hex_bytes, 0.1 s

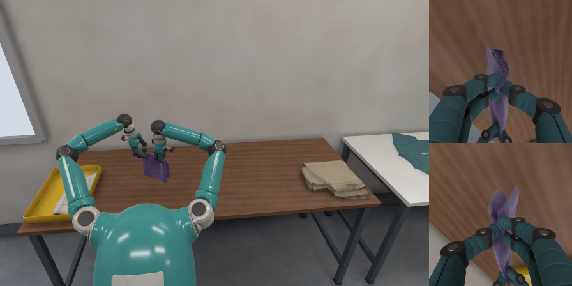R -282 844 1227, -7 96 28, -41 22 -88, 0, tips 0 -8 145, 12 4 146, -12 3 147. L -388 843 1267, 24 96 16, 33 -24 91, 0, tips 0 8 145, 12 -6 145, -12 -5 147. Base. Camera 1877, 0 52 85, 100 0 0

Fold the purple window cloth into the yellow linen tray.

8008008008017FC7E8FFF8008008008008008008008008008008008007F97FF7F4FFF800800800800800800800800800800800800
